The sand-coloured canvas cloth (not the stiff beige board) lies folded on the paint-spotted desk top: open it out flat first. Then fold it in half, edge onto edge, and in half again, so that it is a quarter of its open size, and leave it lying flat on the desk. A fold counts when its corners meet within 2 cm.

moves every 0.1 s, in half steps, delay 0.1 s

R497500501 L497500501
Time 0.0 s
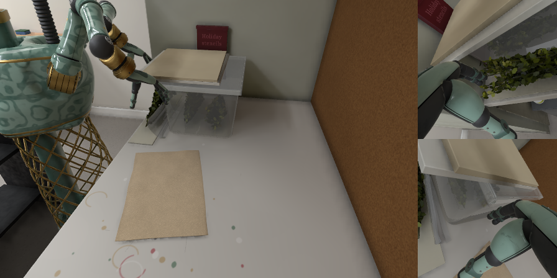C535 R456590419500600500593500538081t513490603i518589604m503590605e410527451 L434590489500600500407500462080t513510603i518411604m503411605e395541534

Rm500499500
Ri498500500m500484499
Ri496500500m500463488
Ri496500500m501452468
Ri497500500m502463463
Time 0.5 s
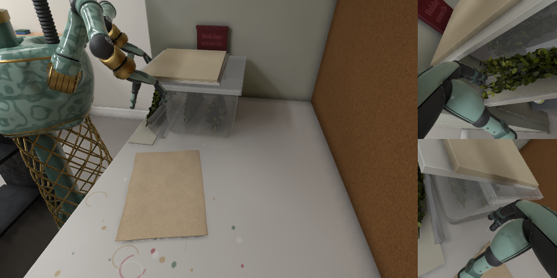C535 R456590419500600500593500538074t513490603i515589604m503563600e410527451 L434590489500600500407500462080t513510603i518411604m503411605e395541533

Rm501483472
hold
Rm500498494
Rt500501500m500500496
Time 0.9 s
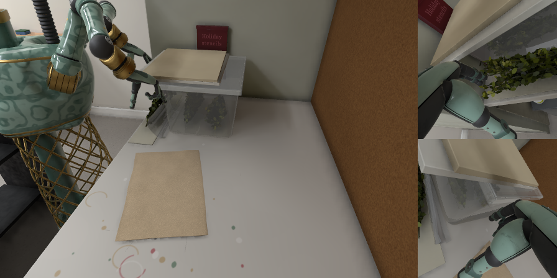C535 R456590419500600500593500538061t513490603i513589604m505537566e410527451 L434590489500600500407500462080t513510603i518411604m503411605e395541533

R497498492501506498500t500504501i500496501
R496496474503518497500t500506501
R495496461506528496500t500507501i500494501
R494494452509532495500t500507501i500494501
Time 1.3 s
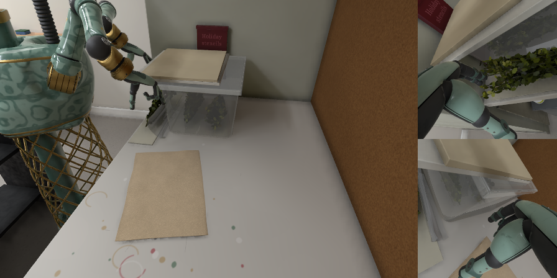C535 R456589415501600502596498529054t513494604i513585605m505537563e411527449 L434590489500600500407500462080t513510603i518411604m503411605e395541533

R494494448509534495500t500516502i500484502m501500497
R496494448509536495500t500505501i500494501m500500499
R495494450509536495500t500512501i500488501m500500498
R493494449507536494500t500493499i500507499m500500501
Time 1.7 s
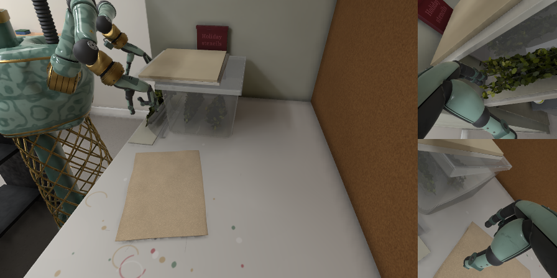C535 R455588402507599509600493500037t513505606i513573607m505537561e412526442 L434590489500600500407500462080t513510603i518411604m503411605e395541534

R493494449507536494500
R496496448508536497500
R495498450508536497500m500500501
R495502455507536494500
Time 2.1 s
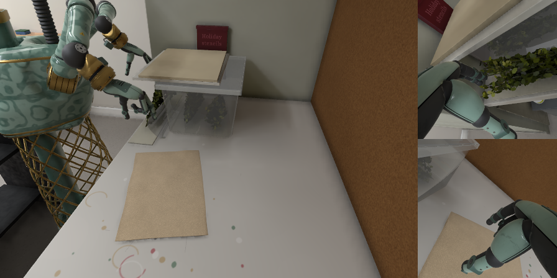C535 R455587391513598513596491472047t513499605i513580606m505537562e414526438 L434590489500600500407500462080t513510603i518411604m503411605e395541534

R494510463507536494500
R493520469509536495500
R496526474509536495500
R495528476509536495500
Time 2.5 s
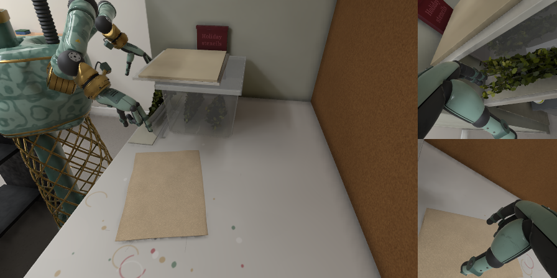C535 R455590384520597514586490450048t513498605i513580606m505537562e416527435 L434590489500600500407500462080t513510603i518411604m503411605e395541534

R495528476509536495500
R495528476507536494500
R495528476506536496500
R494528478508536497500
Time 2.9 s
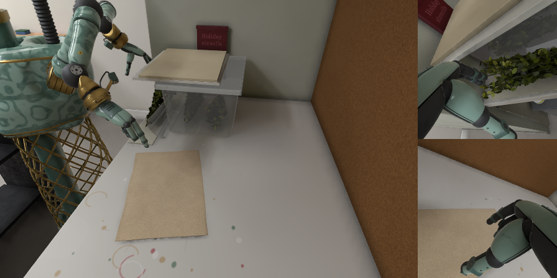C535 R454597378528595514566491426048t513498605i513580606m505537562e421530433 L434590489500600500407500462080t513510603i518411604m503411605e395541534

R497528477509536495500
R497528477509536495500
R495528476509536495500
R495528476507536494500
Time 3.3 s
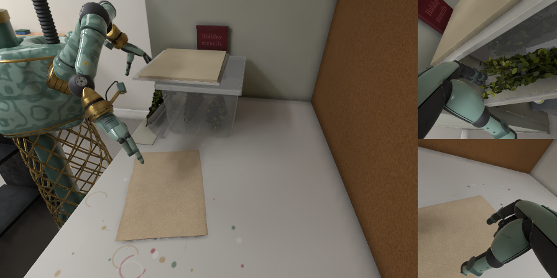C535 R454604373535593512543495410048t513498605i513580606m505537562e425534431 L434590489500600500407500462080t513510603i518411604m503411605e395541534

R494528478507534494500
R496526479509534495500
R497522481508530497500
R497516486503522497500
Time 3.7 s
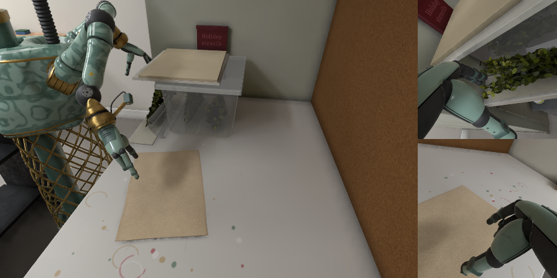C535 R454609368540591508522499402048t513498605i513580606m505537562e427536429 L434590489500600500407500462080t513510603i518411604m503411605e395541534

R497510492502514496500
R496504498501506498500
hold
R497498501
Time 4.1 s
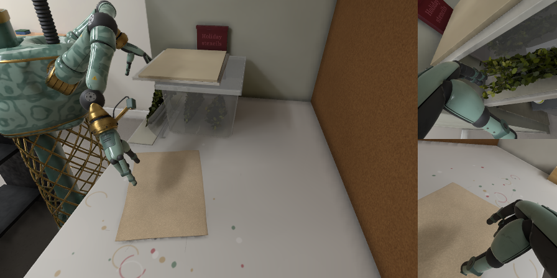C535 R454611366542591506513500401048t513498605i513580606m505537562e429538428 L434590489500600500407500462080t513510603i518411604m503411605e395541534

hold
R496508500
R494522500
R492528499
R492526499
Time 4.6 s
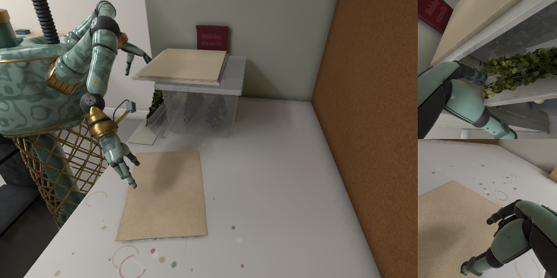C535 R453614366542591506513500401048t513498605i513580606m505537562e431540428 L434590489500600500407500462080t513510603i518411604m503411605e395541534

R494516500
R496506500502498501500
hold
R497498503500500500500
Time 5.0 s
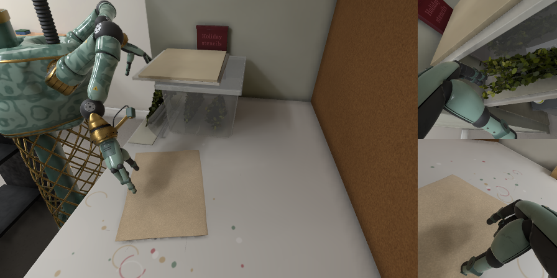C535 R453617366542591507514501401048t513498605i513580606m505537562e432543426 L434590489500600500407500462080t513510603i518411604m503411605e395541534

hold
hold
R497502501
R498508499
